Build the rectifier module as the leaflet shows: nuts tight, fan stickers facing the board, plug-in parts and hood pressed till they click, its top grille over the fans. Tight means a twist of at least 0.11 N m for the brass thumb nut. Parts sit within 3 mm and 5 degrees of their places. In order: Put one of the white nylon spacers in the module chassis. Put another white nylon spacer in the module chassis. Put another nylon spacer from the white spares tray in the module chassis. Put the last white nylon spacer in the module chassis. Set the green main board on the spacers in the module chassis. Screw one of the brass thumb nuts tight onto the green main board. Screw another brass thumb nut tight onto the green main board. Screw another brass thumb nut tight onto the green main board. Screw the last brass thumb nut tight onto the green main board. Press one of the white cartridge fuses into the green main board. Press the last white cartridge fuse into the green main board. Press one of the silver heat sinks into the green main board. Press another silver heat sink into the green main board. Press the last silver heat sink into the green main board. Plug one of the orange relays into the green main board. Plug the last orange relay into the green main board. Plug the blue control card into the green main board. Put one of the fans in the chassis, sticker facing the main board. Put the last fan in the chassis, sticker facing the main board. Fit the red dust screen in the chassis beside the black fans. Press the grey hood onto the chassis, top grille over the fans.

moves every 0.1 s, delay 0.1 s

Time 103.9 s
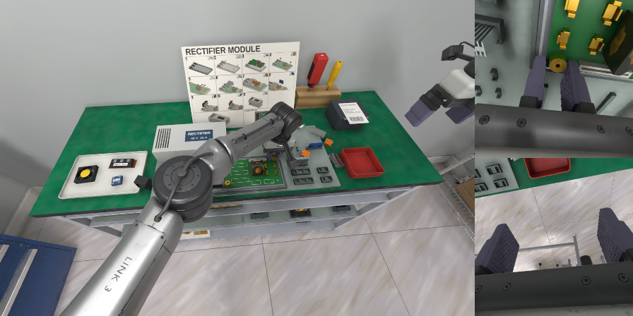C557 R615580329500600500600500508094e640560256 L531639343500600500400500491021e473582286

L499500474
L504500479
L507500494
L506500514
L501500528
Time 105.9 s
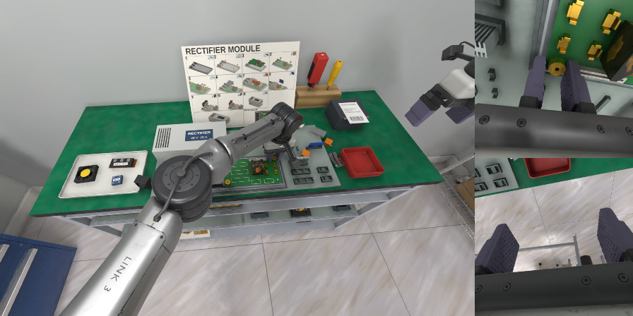C557 R615580329500600500600500508094e640560256 L531639342499600499404499471022e474581286

L502499490501457499488
L501499494500473500500
L502500496
hold
hold
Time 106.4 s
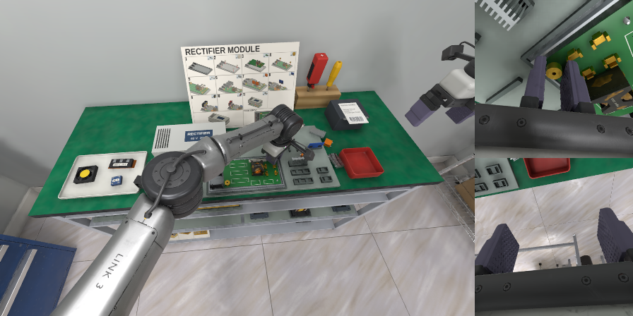C557 R615580329500600500600500508094e640560256 L531639339500600499429499430018e470581287

L499500501501500500500
L499500501501503500500
L499500501500518500500
L499500500500534500500e500498501
L500500500500540500500
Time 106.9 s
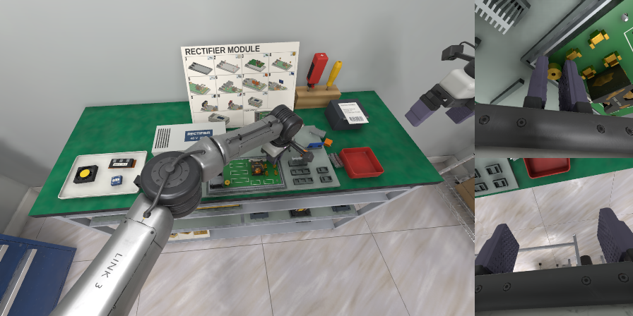C557 R615580329500600500600500508094e640560256 L531639339500600500413500451017e469581287

L500500499500542500500
L500500499499543500500
L500500500499543500500
L500500500500542500500e500497500
L500500500501542500500
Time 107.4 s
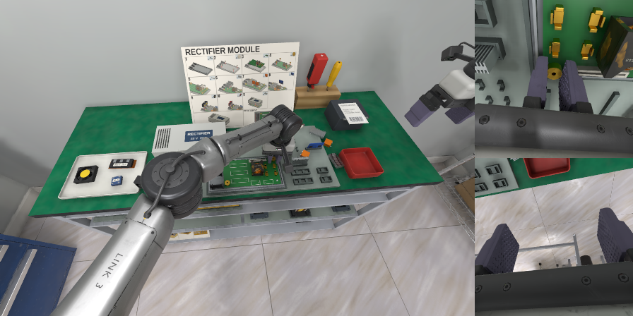C557 R615580329500600500600500508094e640560256 L531639339500600500404500528017e470581287

L500500500500542500500
L500500500500540500500
L500500500500525500500
hold
L500500500500501500500
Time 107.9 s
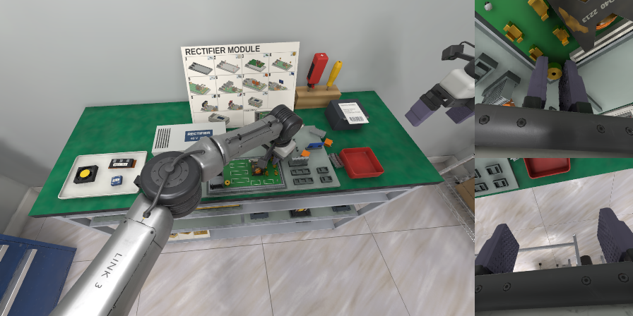C557 R615580329500600500600500508094e640560256 L531639339500600500432500573017e470581287

hold
L500500500500503500500
L500500500500517500500
L500500500500530500500
L500500500500523500500e500497500
